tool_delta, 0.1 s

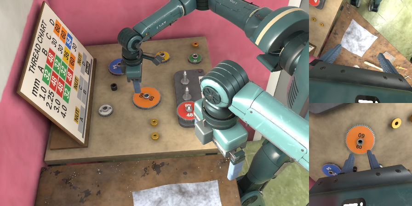R -126 906 843, 1 100 0, -1 0 -100, 40. L 83 630 385, 0 100 0, 45 0 -89, 110. Base. Camera 979, -6 77 64, 100 7 0

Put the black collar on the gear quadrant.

R448474505500499504500 L500500501
